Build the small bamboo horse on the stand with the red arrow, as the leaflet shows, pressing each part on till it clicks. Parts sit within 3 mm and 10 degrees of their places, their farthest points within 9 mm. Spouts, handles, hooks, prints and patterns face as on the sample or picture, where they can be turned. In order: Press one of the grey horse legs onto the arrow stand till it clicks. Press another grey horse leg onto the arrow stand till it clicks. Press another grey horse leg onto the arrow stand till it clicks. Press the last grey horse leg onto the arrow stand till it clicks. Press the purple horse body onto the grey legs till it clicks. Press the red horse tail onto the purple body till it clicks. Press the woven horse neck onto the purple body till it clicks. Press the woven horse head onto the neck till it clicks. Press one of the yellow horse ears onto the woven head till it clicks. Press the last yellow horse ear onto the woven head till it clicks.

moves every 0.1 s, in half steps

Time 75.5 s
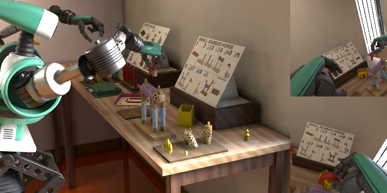C516 R504590674512588546594475524011t515532624i523560625m506556625r490542556l478541552e469561557 L441571734545583468411544488040t515480624i524426625m506426625r490459566l479461560e320573741

R452486602500508500500e512462605
R456494597500506500500e507470603
R465516577500504500500
R474538552500504500500
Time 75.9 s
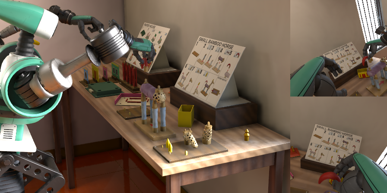C516 R496592692513588545595475521011t515532624i523560625m506556625r490542556l478541552e471555577 L441571734545583468411544488040t515480624i524426625m506426625r490459566l479461560e320573741

R487544525
R495534509
hold
R501506498
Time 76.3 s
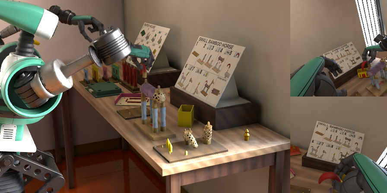C516 R495597694514588545595475520011t515532624i523560625m506556625r490542556l478541552e472557581 L441571734545583468411544488040t515480624i524426625m506426625r490459566l479461560e320573741

hold
hold
hold
R500500500503494497500
R500500500505490493500
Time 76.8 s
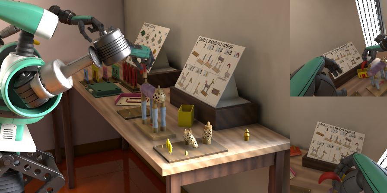C516 R495597694514587547594474522011t515532624i523560625m506556625r490542556l478541552e472557581 L441571734545583468411544488040t515480624i524426625m506426625r490459566l479461560e320573741

R500502500505486491500
R500500500503488491500t498506499m500495498
R500500500502492494500
hold
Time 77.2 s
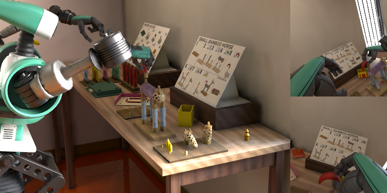C516 R495597694515586550591468527011t515532624i523559624m506556625r490542556l478541552e473559578 L441571734545583468411544488040t515480624i524426625m506426625r490459566l479461560e320573741

R500504500e498496499
R500508500
R498512499
R498512499
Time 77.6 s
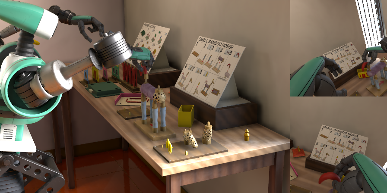C516 R495599694515586550591469527011t515532624i523559624m506556625r490542556l478541552e473559578 L441571734545583468411544488040t515480624i524426625m506426625r490459566l479461560e320573741

R501512498
R500510500
R500506500
hold
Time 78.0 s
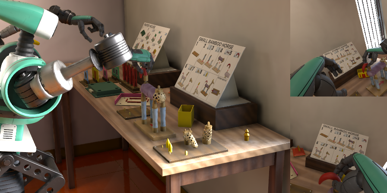C516 R495601694515586550591469527011t515532624i523559624m506556625r490542556l478541552e473560578 L441571734545583468411544488040t515480624i524426625m506426625r490459566l479461560e320573741

hold
hold
R500506500t500510497i500497499m499493497
R500512500t501513496i499496499m499492496
R500518500t501514496i499495499m499491496
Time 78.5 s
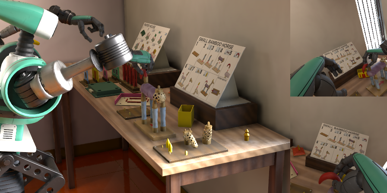C516 R495603694515586550591469527010t515533624i523559624m506556625r490542556l478541552e474560578 L441571734545583468411544488040t515480624i524426625m506426625r490459566l479461560e320573741

R501518498497498501500
R501522498t500514495i499494498m500490495l500500499
R503524499t499516495i499492498m500489495
R503524499t499517494i499491497m500488494
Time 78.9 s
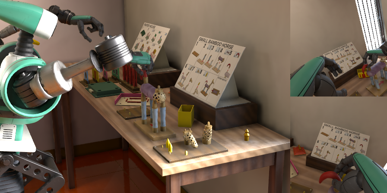C516 R495603694515586549591468528009t517534624i524560625m506556625r490542556l478541551e474561578 L441571734545583468411544488040t515480624i524426625m506426625r490459566l479461560e320573741

Rt499518494i498490497m499487494r500501500
Rt500520492m499489495
Ri498491497
hold
R502518501
R502512501
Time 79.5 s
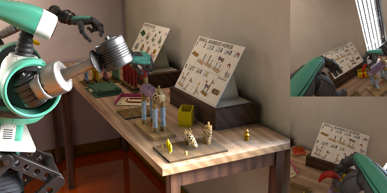C516 R495604694515586550591468528009t517535623i523560625m507557625r490543556l478541551e474562578 L441571734545583468411544488040t515480624i524426625m506426625r490459566l479461560e320573741

R500504500499500502500e497494501
R500498500500500500500
R500498500t500510497i499495498m499494498
Rt500501500i500501500m500499500
Rt500499500m500501500
